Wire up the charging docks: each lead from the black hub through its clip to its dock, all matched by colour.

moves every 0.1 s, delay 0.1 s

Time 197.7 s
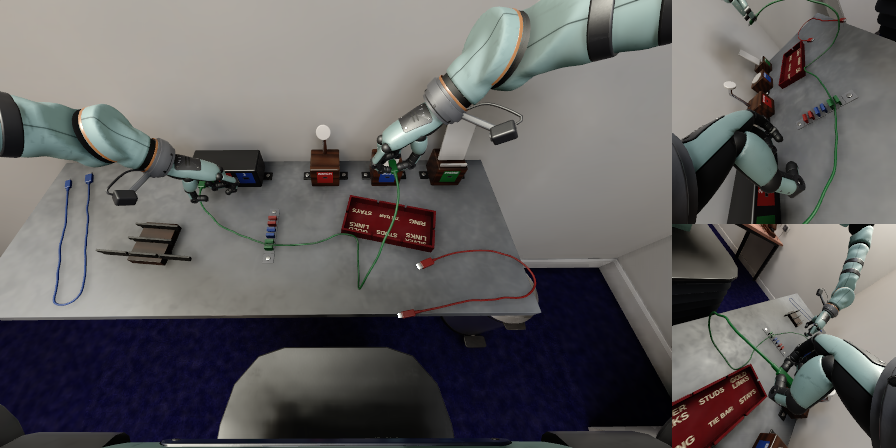C560 R525583326499600501401499486000t515530589i516548592m505537553e589499286 L440608331500600500406499465021t513484590i514438591m505464562e387517278 E500550

hold
hold
hold
Rt502519491i505479479
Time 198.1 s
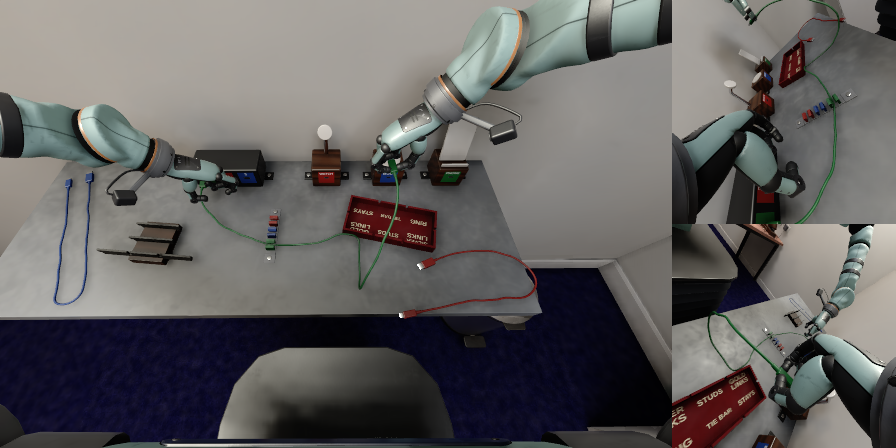C560 R525583326500600501401500486000t515530589i516548592m505537553e590499286 L441608331500600500406500465021t513484590i514438591m505464562e388517278 E500550

hold
hold
hold
hold
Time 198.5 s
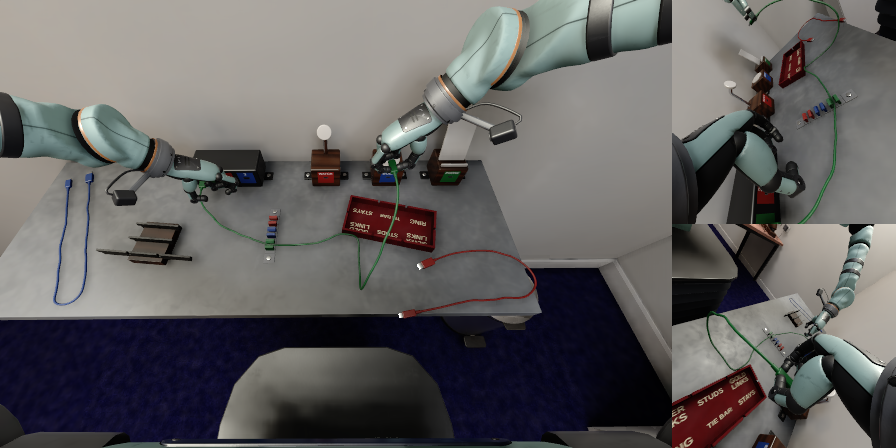C560 R525583326500600501401500486001t515530589i516548591m505537553e590499286 L441608331500600500406500465021t513484590i514438591m505464562e388517278 E500550

hold
hold
hold
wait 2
R512497502500503500500e511505497
